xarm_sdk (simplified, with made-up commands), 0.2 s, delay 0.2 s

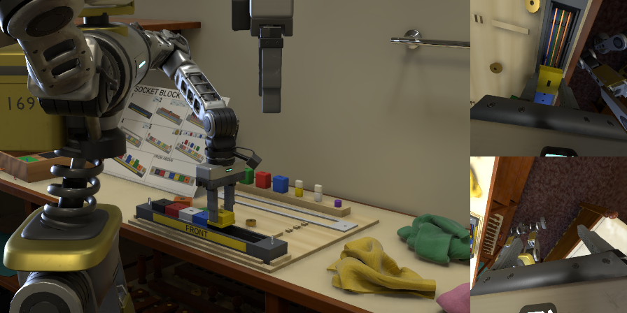R 313 -345 1229, 0 0 -100, 0 -100 0, 110. L 239 296 857, 0 0 -100, -68 -73 0, 38. Base. Camera 273 -1180 1361, 0 97 -24, 100 0 0
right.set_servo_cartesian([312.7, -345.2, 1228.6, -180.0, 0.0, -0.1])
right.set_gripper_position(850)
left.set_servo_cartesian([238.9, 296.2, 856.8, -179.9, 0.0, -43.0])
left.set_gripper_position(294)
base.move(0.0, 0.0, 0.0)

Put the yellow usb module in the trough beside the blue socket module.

right.set_servo_cartesian([312.6, -345.3, 1228.6, -180.0, 0.0, -0.1])
left.set_servo_cartesian([238.6, 296.4, 839.6, -180.2, -0.3, -43.0])
left.set_gripper_position(255)
